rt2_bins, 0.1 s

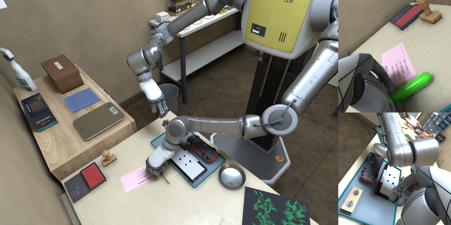R 580 -180 152, 0 0 -100, 17 99 0, 44, tips 14 21 134, 26 81 135, 7 81 135, -11 43 71. L 722 -25 4, 0 0 -100, -100 6 0, 4, tips 17 -36 122, 19 -66 123, 7 -47 71, -11 -45 63. Base. Camera 919 392 777, -40 -59 -70, -77 63 -8

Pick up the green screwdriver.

0 128 128 128 128 128 128 149 128 128 128 128 128 128 128 128 128 128 128 128 128 128 130 128 128 128 255 128 128 128 128 128 128 128 128 128 128 128 128 128 128 128
